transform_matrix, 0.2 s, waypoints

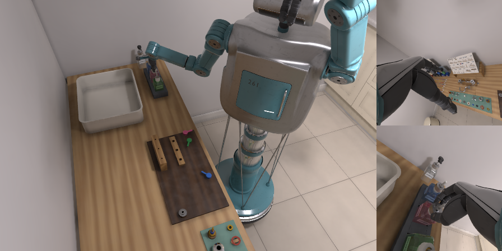R -93 -693 123, 0 0 -100, -85 -53 0, 25, tips 14 28 124, 25 67 125, 6 68 125. L 415 60 867, 19 0 -98, -98 0 -19, 96, tips 15 12 123, 21 -106 124, 4 -106 125. Base. Camera 1007 134 1133, -59 -31 -75, -47 88 0
right matrix: 0.532 -0.847 0.003 -0.093 -0.847 -0.532 0.000 -0.693 0.002 -0.003 -1.000 0.123; gripper: 0.025; thumb: 0.014 0.028 0.124; index: 0.025 0.067 0.125; middle: 0.006 0.068 0.125
left matrix: 0.001 -0.983 0.186 0.415 -1.000 -0.001 0.000 0.060 0.000 -0.186 -0.983 0.867; gripper: 0.096; thumb: 0.015 0.012 0.123; index: 0.021 -0.106 0.124; middle: 0.004 -0.106 0.125
base: 0.000 0.000 0.000

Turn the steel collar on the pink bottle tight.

right matrix: 0.486 -0.874 0.003 -0.093 -0.874 -0.486 0.000 -0.692 0.001 -0.003 -1.000 0.123; gripper: 0.010; thumb: 0.021 0.064 0.107; index: 0.021 0.048 0.118; middle: 0.005 0.049 0.117
left matrix: 0.001 -0.982 0.186 0.415 -1.000 -0.001 0.000 0.060 0.000 -0.186 -0.982 0.867
